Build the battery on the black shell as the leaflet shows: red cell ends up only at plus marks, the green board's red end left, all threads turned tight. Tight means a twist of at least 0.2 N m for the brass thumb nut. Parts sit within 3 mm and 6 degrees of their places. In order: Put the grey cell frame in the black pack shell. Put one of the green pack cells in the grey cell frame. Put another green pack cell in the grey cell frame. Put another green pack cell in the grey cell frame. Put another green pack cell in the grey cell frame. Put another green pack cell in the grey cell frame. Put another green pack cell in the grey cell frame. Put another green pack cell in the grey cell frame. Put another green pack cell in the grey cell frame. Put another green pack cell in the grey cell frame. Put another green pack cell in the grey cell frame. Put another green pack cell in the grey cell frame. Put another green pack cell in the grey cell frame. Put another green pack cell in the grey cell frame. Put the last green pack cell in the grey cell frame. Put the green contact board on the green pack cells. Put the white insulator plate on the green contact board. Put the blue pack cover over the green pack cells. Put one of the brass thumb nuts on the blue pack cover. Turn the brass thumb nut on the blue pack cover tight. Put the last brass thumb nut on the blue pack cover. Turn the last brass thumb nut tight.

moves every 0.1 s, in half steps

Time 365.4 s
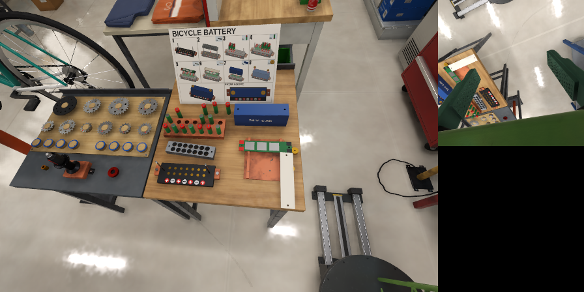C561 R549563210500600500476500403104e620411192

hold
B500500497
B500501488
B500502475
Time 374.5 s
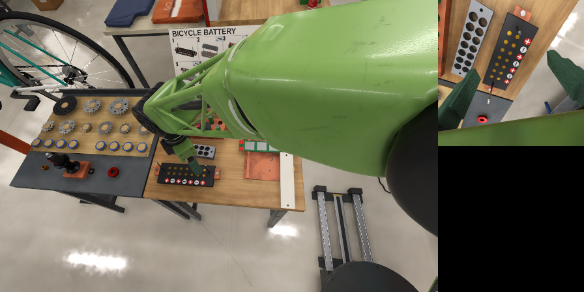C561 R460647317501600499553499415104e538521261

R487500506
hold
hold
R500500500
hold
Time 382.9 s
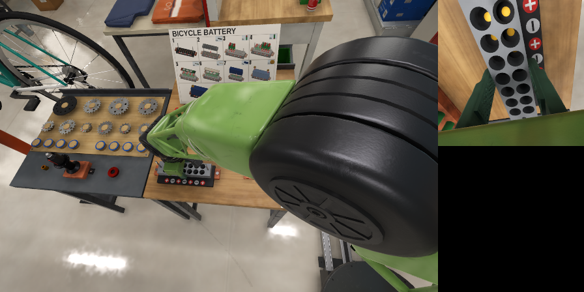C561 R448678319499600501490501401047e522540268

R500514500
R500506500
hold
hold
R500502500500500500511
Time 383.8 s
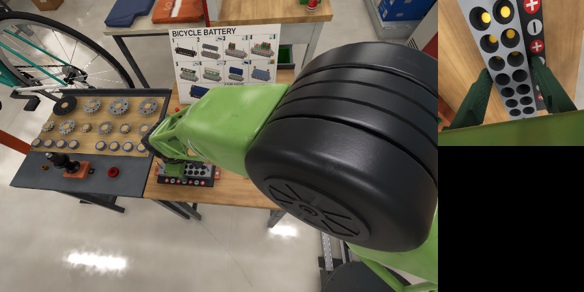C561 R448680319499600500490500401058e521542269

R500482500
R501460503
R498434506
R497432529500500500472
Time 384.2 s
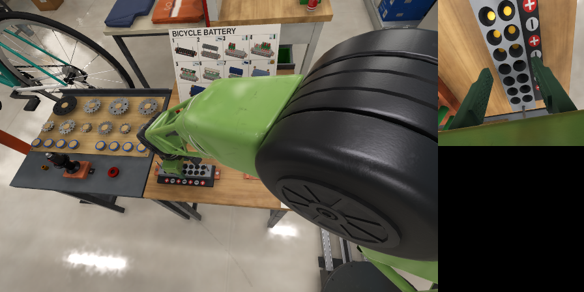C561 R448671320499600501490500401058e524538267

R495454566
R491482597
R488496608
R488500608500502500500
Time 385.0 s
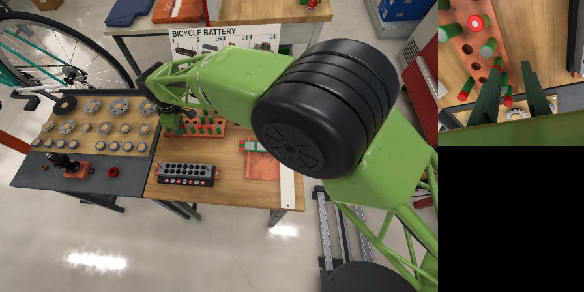C561 R444665358500600500489500401030e524555288

R495502533
R498500518
R499500509
hold
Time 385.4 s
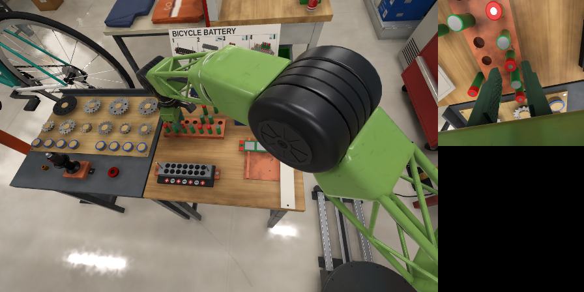C561 R444665362499600500489500401030e524558291

hold
R500500500
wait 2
R500510500
R500518500
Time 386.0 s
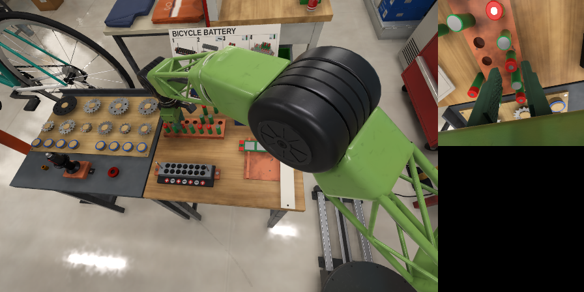C561 R444666363499600500489500401030e523559291

R500526500
R500526500
R500524500
R500518500
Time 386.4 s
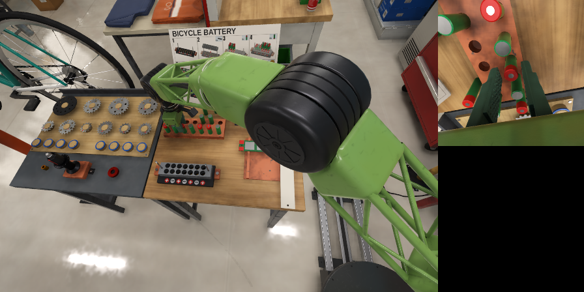C561 R444672363499600500489500401030e522561292

hold
hold
R500500500500500500480
hold
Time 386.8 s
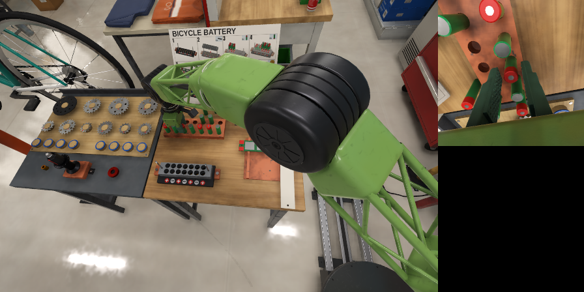C561 R444672363499600500489500401027e522561292

hold
hold
hold
hold
R500498500
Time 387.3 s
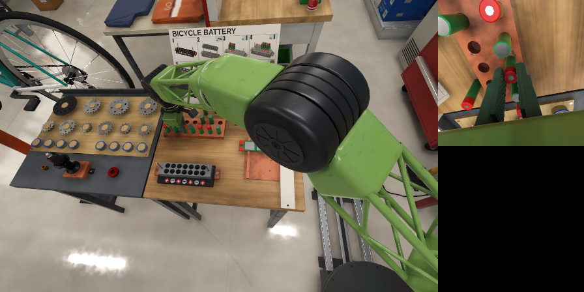C561 R444672363499600500489500401017e522561292

R500488500
R500472500
R499444497
R496426488
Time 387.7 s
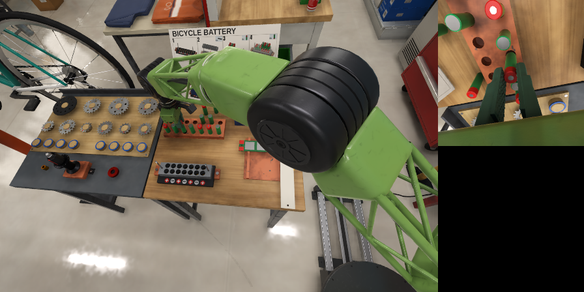C561 R443666362499600500489500401017e523559291

R488434456
R477458422
R470474401
R469480398
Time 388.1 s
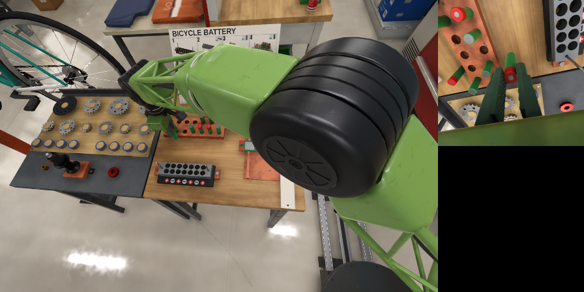C561 R438655345499600501489501401017e523549280

R469486398
R469488398
R470494401
R473508410
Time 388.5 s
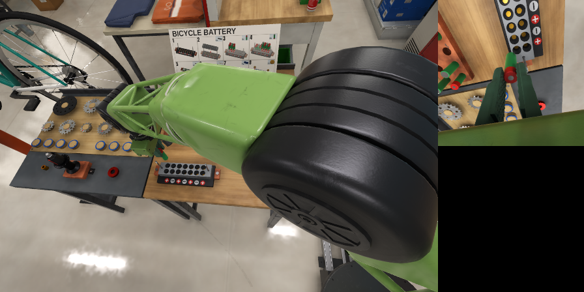C561 R432654324499600501489501401017e520541267

R483530443
R492548476500500500500
R499544494
R498524499
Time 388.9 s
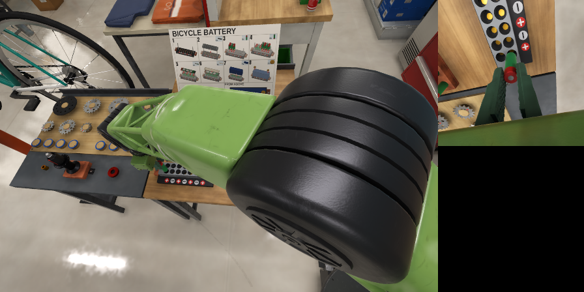C561 R430662318499600501489501401017e517543264

R500510500
hold
hold
hold
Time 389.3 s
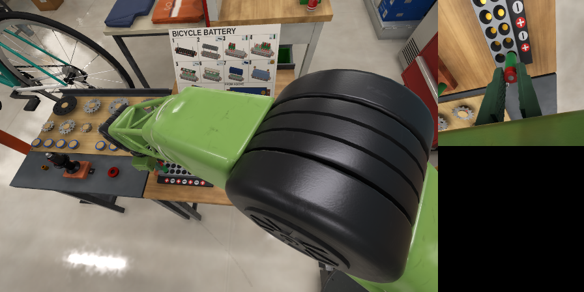C561 R430663318499600501489501401017e517543264

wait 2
R501502498
R501504498
R501508498
R500510500
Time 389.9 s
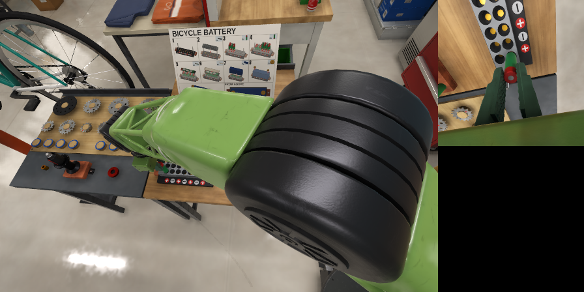C561 R431664318499600501489501401017e516544264

R500512500
R500512500
R500512500
R500512500
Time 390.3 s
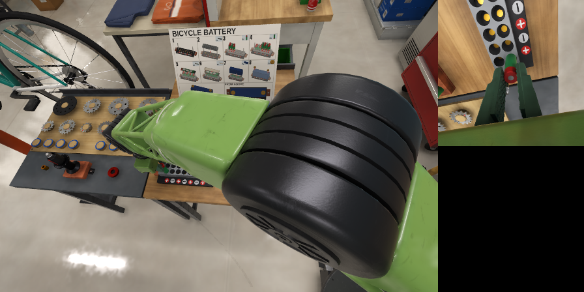C561 R431666318499600501489501401017e516545265

R500510500
R500510500
R500510500
R500512500
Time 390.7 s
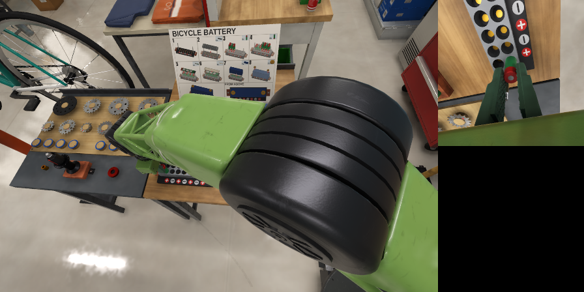C561 R431668318499600501489501401017e515546265

R500510500
R500506500
hold
hold
R500502500500500500510
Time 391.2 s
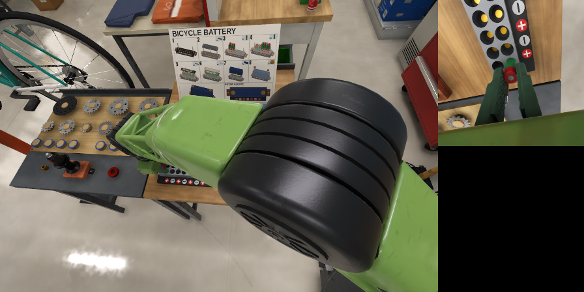C561 R431670318499600501489501401017e515546266

R500502500500500500509
hold
hold
R500492500
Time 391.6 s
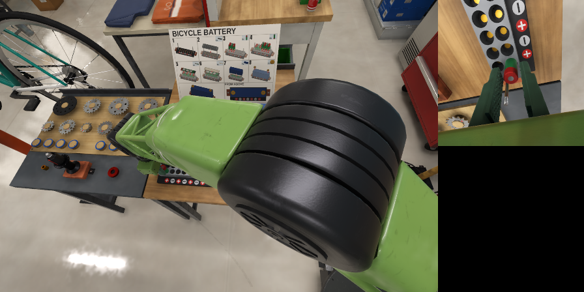C561 R431670318499600501489501401026e515547266

R500480500
R498460503500500500504
R498434511
R498436532
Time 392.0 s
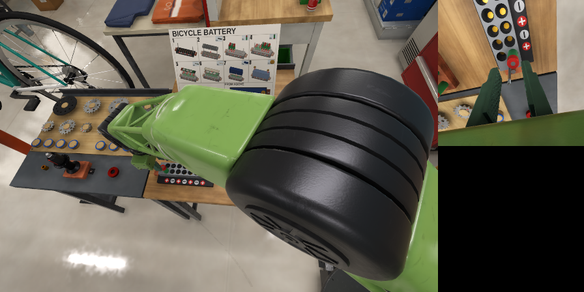C561 R430662319499600501489501401030e517543265

R494468570
R488508600
R490524613
R489524610
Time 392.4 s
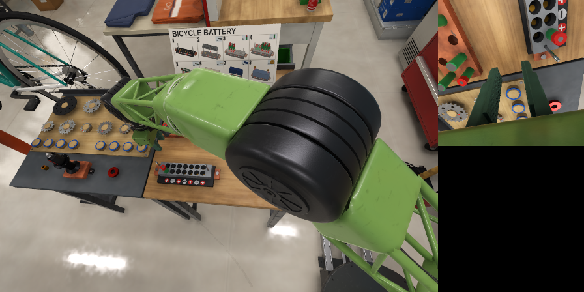C561 R428660341500600500489500401030e516553275

R489526610500500500500
R488524600
R492520584
R495514562
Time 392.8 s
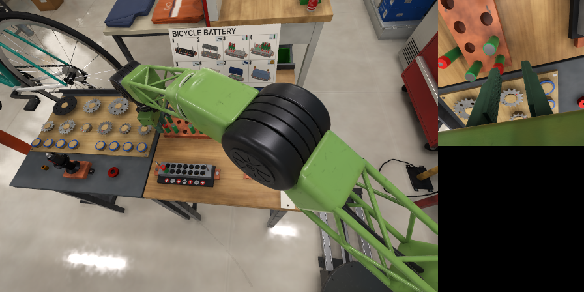C561 R426664360500600500489500401030e513570289

R496510538
R497506519
R498500511
hold
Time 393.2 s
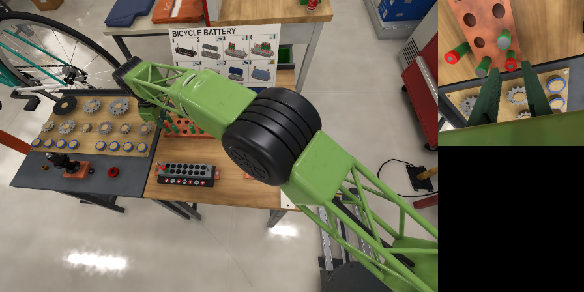C561 R426665365500600500489500401030e513576292

hold
R500502500
hold
hold
R500506500
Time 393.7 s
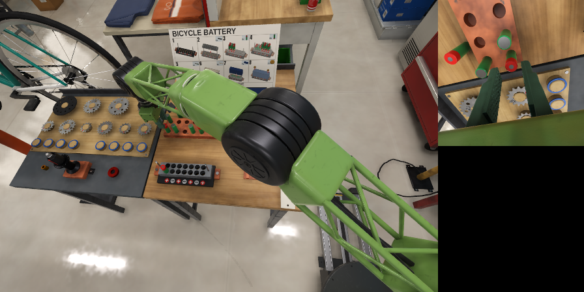C561 R426665365500600500489500401030e513576292

R500512500
R500520500
R500520500
R500518500
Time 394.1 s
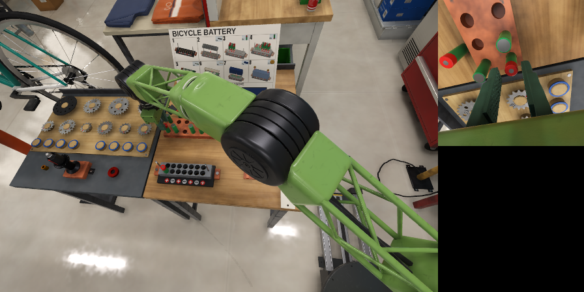C561 R426669365500600500489500401030e512578293

R500512500
R500506500
hold
R500500500500500500480
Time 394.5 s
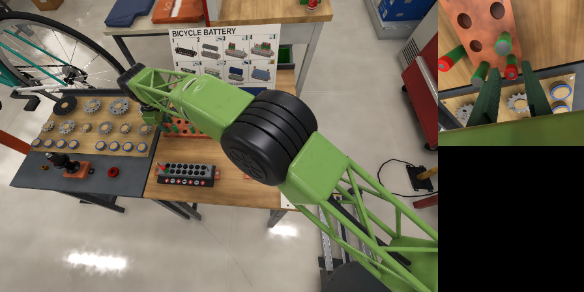C561 R426670365500600500489500401030e512578293

hold
hold
hold
hold
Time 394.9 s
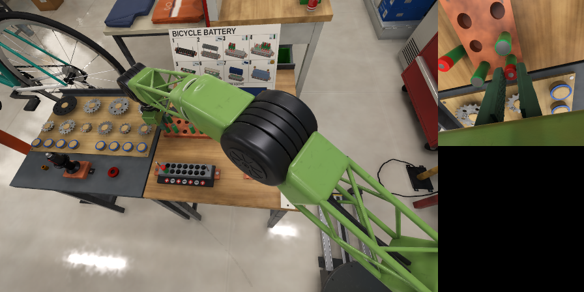C561 R426670365500600500489500401017e512578293

hold
R500498500
R500488500
R500474500
R501450498
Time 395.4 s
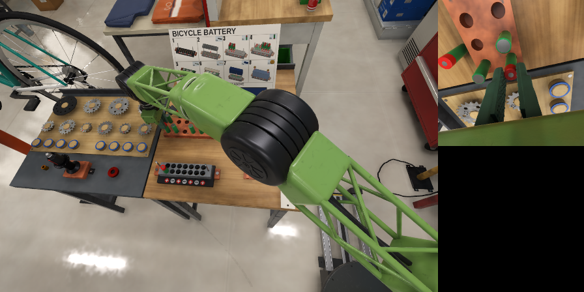C561 R426668365500600500489500401017e512577292

R501434491
R504434462
R508448431
R513466408
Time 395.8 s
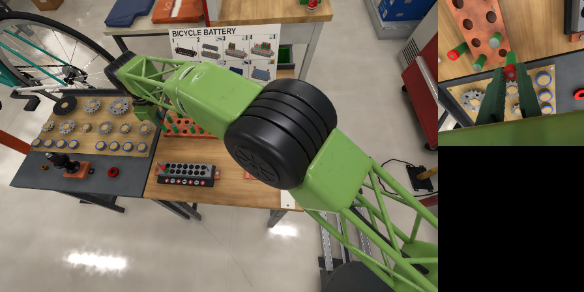C561 R426656359499600500489500401017e515565286

R513480401
R514484399
R513486398
R513498408
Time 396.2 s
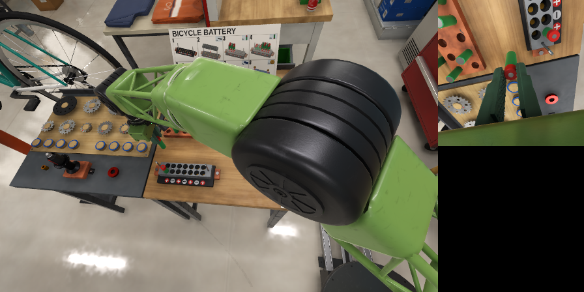C561 R430651335499600501489501401017e518547273

R510514420
R506532451
R502544479
R501540496
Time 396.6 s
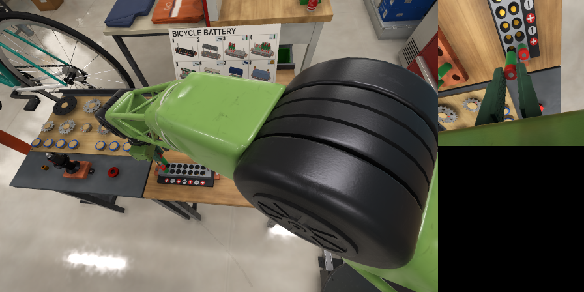C561 R431656324500600501489501401017e518543267

R500522500
R500508500
hold
R500502500
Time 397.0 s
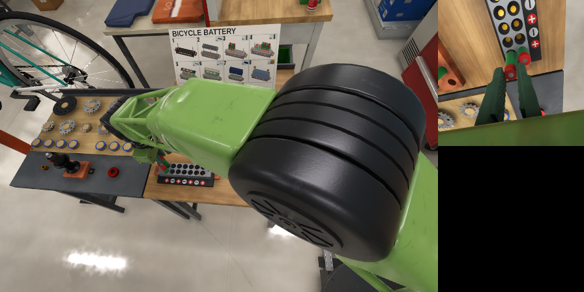C561 R431661324500600500489500401017e517545267

hold
hold
hold
R502502501
R502506501
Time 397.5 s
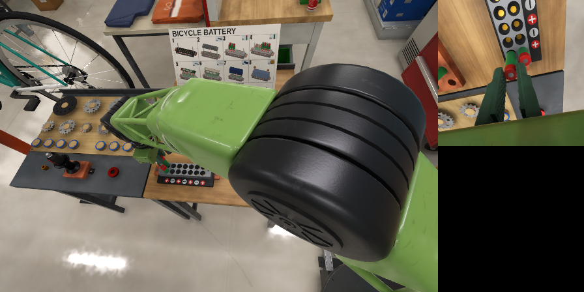C561 R431661324500600500489500401017e517545267

R500510500
R498512499
R500512500
R500510500
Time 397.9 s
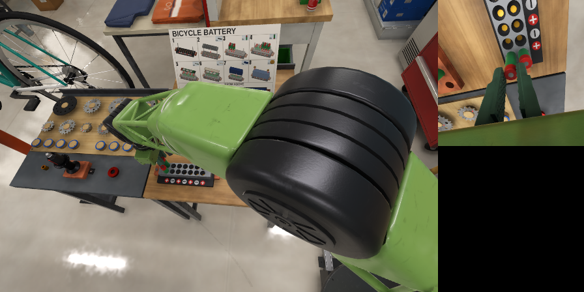C561 R431664324500600500489500401017e517546268

R500510500
R500512500
R500512500
hold
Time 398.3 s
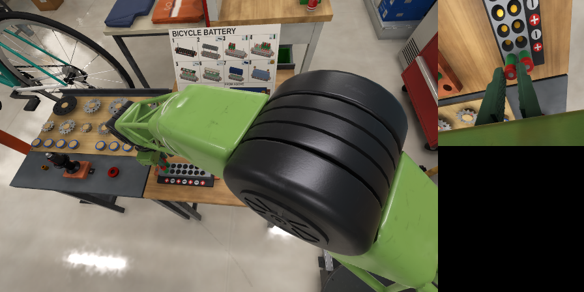C561 R431666324500600500489500401017e516547268

R501502498
hold
R500500500
R499500502500500500510
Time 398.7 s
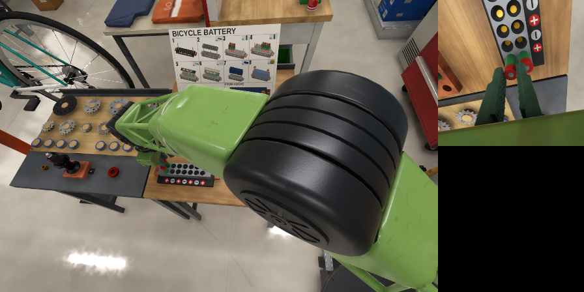C561 R431666324500600500489500401017e516547268

R500500500500500500507
hold
R500504500
hold
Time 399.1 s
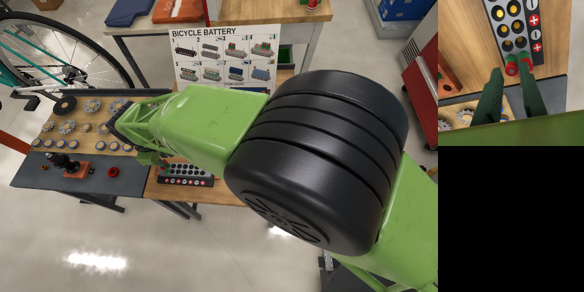C561 R431666324500600500489500401024e516547268

R500494500
R500484500
R500462507
R502442518500500500506
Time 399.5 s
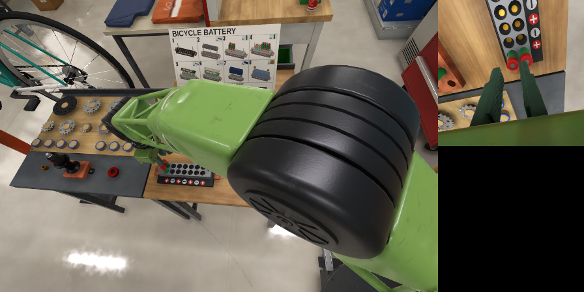C561 R431662324500600500489500401024e517545268

R503450545
R508480575
R507514594
R510526598
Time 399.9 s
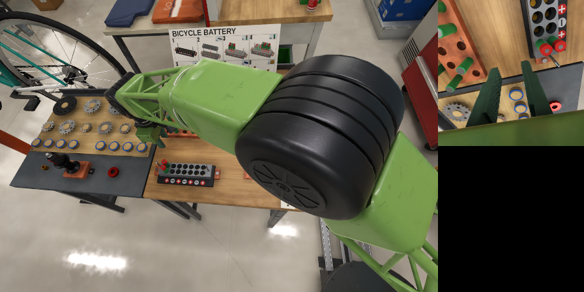C561 R433657341500600500489500401030e519549275

R507530594
R508532589
R508528575
R506522559
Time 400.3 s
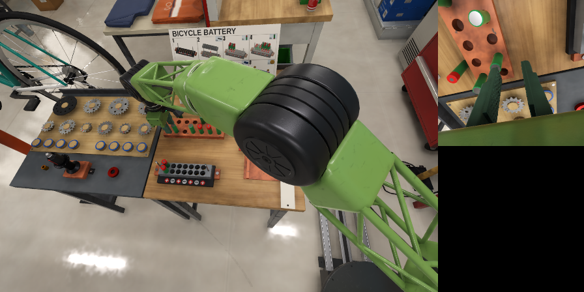C561 R434663358500600500489500401030e518562287

R502514540
R502510526
R501504513
R501502506
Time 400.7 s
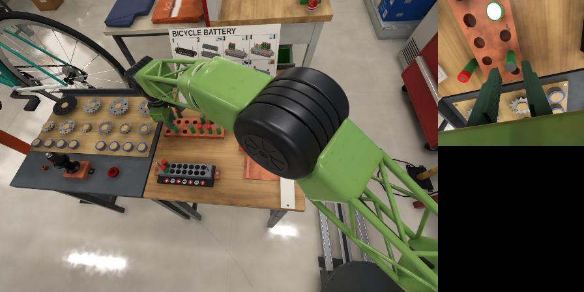C561 R435665363500600500489500401030e518566291

R499502502
hold
hold
R500508500
R500518500
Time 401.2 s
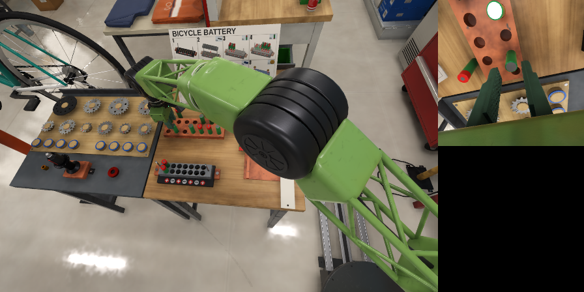C561 R435665364500600500489500401030e518567291

R500526500
R500526500
R500522500
R500518500
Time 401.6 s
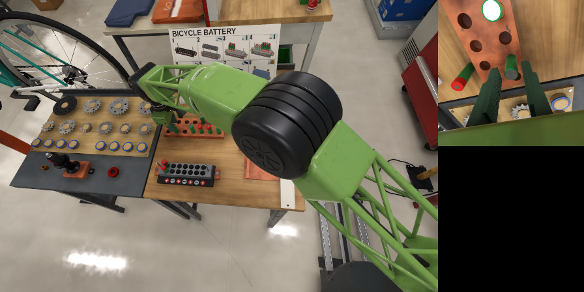C561 R435671364500600500489500401030e517569292

hold
hold
R500498500500500500480
hold
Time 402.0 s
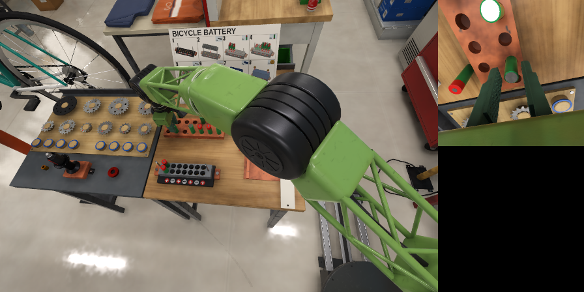C561 R435672364500600500489500401026e517569292

hold
hold
hold
R500488500
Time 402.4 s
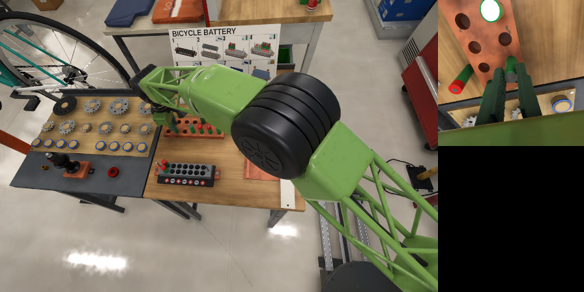C561 R435672364500600500489500401017e517569292

R498472499
R499446497
R501428491
R503418471
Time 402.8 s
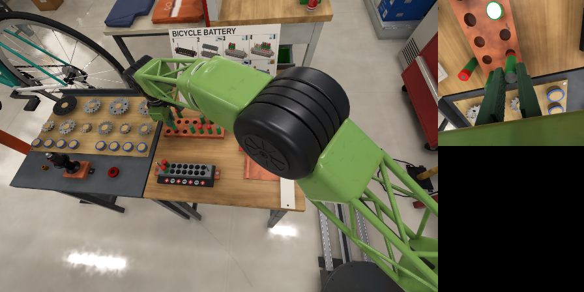C561 R435662363500600500489500401017e519565290

R501422445
R503440420
R503462406
R504474397
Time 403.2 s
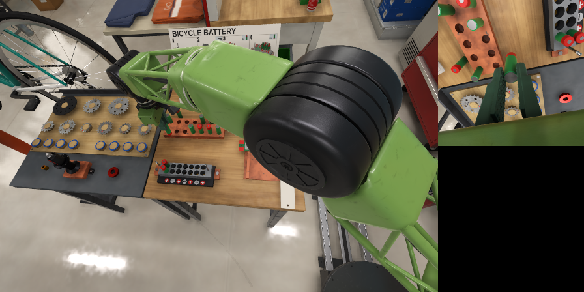C561 R435650350499600501489501401017e522549279

R504478397
R505482395
R504496400
R503530420
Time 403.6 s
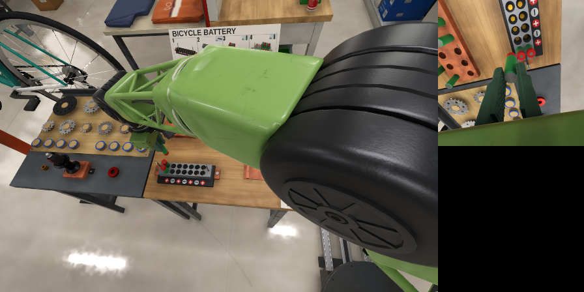C561 R436646327500600501489501401017e524536265

R501562448
R501574474
R501560491500500500500
R500540500
